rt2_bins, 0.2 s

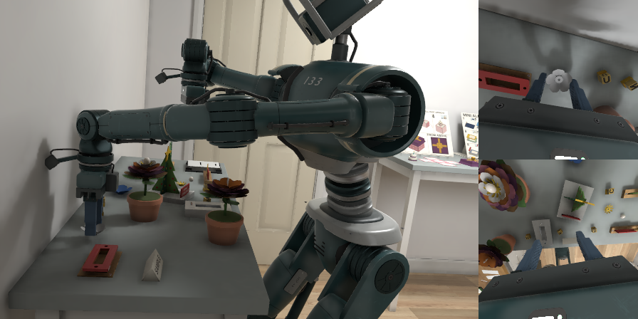R 340 -188 207, 0 0 -100, -5 -100 0, 68. L 575 44 34, 0 1 -100, -19 -98 -1, 46. Base. Camera 564 918 367, -31 -93 -20, -95 30 9

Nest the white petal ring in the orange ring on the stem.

0 128 128 128 128 128 128 98 122 129 154 128 128 128 149 128 128 128
